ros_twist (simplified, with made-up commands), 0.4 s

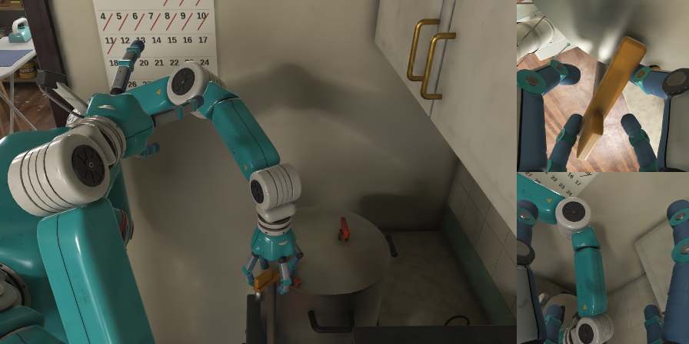R 273 -117 749, 18 98 -7, 98 -18 5, 126, tips 0 -73 123, 72 0 123, 0 72 123, -72 0 123. L 453 -57 351, -1 0 -100, 91 41 0, 57, tips 0 36 124, 34 0 123, 0 -35 124, -34 0 123. Camera 424 -700 1007, 0 84 -54, 100 -1 0

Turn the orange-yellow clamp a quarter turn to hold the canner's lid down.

right_twist: {linear: {x: 0.000, y: 0.000, z: 0.000}, angular: {x: 0.00, y: 0.00, z: 0.00}}
right_gripper: {position: 0.126}
right_thumb: {thumb_x: 0.000, thumb_y: 0.000, thumb_z: 0.000}
right_index: {index_x: 0.000, index_y: 0.000, index_z: 0.000}
right_middle: {middle_x: 0.000, middle_y: 0.000, middle_z: 0.000}
right_ring: {ring_x: 0.000, ring_y: 0.000, ring_z: 0.000}
left_twist: {linear: {x: -0.001, y: 0.001, z: 0.018}, angular: {x: -0.01, y: 0.00, z: -0.61}}
left_gripper: {position: 0.047}
left_thumb: {thumb_x: 0.000, thumb_y: -0.003, thumb_z: -0.003}
left_index: {index_x: 0.000, index_y: 0.000, index_z: 0.000}
left_middle: {middle_x: 0.000, middle_y: 0.000, middle_z: 0.000}
left_ring: {ring_x: 0.000, ring_y: 0.000, ring_z: 0.000}
